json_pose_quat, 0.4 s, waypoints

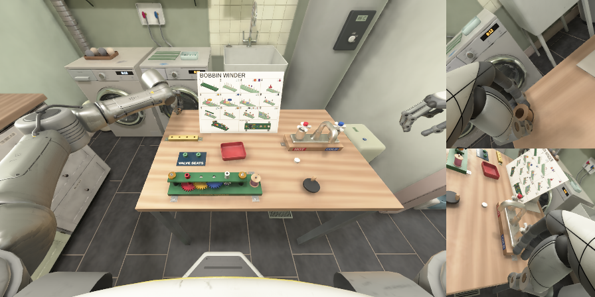R 493 -617 202, 0 0 -100, 57 82 0, 29, tips 15 28 134, 25 73 135, 7 73 135, -11 43 71. L 836 244 44, 0 1 -100, -99 11 0, 17, tips 16 -33 134, 25 -65 135, 7 -68 135, -11 -44 69. Base. Head 0 48. Camera 135 -2 514, 67 0 -75, 0 -100 0
{"right": {"position": [0.493, -0.617, 0.202], "rotation": [0.000, -0.300, -0.954, 0.001], "gripper": 0.029, "thumb": [0.015, 0.028, 0.134], "index": [0.025, 0.073, 0.135], "middle": [0.007, 0.073, 0.135], "ring": [-0.011, 0.043, 0.071]}, "left": {"position": [0.836, 0.244, 0.044], "rotation": [0.003, -0.668, 0.744, 0.002], "gripper": 0.017, "thumb": [0.016, -0.033, 0.134], "index": [0.025, -0.065, 0.135], "middle": [0.007, -0.068, 0.135], "ring": [-0.011, -0.044, 0.069]}, "base": [0.000, 0.000, 0.000], "head": [-0.001, 0.838]}

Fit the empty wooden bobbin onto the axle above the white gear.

{"right": {"position": [0.493, -0.616, 0.202], "rotation": [-0.002, -0.300, -0.954, 0.001], "thumb": [0.014, 0.027, 0.134], "middle": [0.007, 0.074, 0.135], "ring": [-0.011, 0.044, 0.071]}, "left": {"position": [0.756, 0.244, 0.094], "rotation": [0.000, -0.547, 0.837, -0.001], "gripper": 0.002, "thumb": [0.018, -0.061, 0.124], "index": [0.023, -0.051, 0.130], "middle": [0.006, -0.054, 0.129], "ring": [-0.011, -0.044, 0.064]}, "head": [-0.002, 0.838]}
